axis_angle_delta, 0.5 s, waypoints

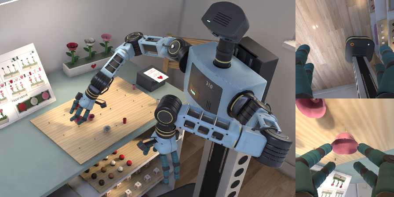R 514 -358 869, 48 -16 -86, 32 95 0, 41, tips 18 -28 131, 19 29 131, -19 24 130, -19 -25 131. L 447 234 1110, 0 0 -100, 0 -100 0, 112, tips 19 66 131, 19 -66 131, -19 -66 131, -19 66 131. Base. Camera 960 917 2012, -43 -67 -61, -87 49 8

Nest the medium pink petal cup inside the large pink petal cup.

right position: -7.4 -17.0 9.3; rotation: 0.00 0.00 -1.00 25.7; gripper: 2.6; thumb: 0.0 0.2 0.0; index: 0.0 -0.3 -0.1; middle: 0.0 0.0 0.0; ring: 0.0 0.0 0.0
left position: 0.0 0.0 0.0; rotation: -0.31 -0.95 0.01 0.1
base: 0.0 0.0 0.0
